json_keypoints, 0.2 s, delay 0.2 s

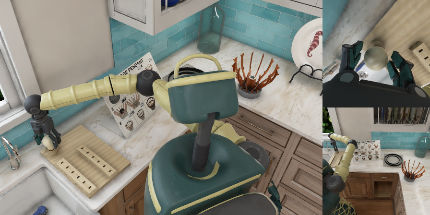R 668 419 96, 1 -1 -100, -62 -78 0, 76. Base. Camera -392 333 1143, 68 -32 -66, -41 -91 1
{"arm": {"points": [667.0, 419.4, 216.2, 697.7, 456.1, 96.2, 638.1, 381.2, 96.2]}, "base": [0.0, 0.0, 0.000]}

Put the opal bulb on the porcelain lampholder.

{"arm": {"points": [666.8, 419.9, 215.8, 689.1, 446.0, 95.8, 646.2, 392.3, 95.8]}}
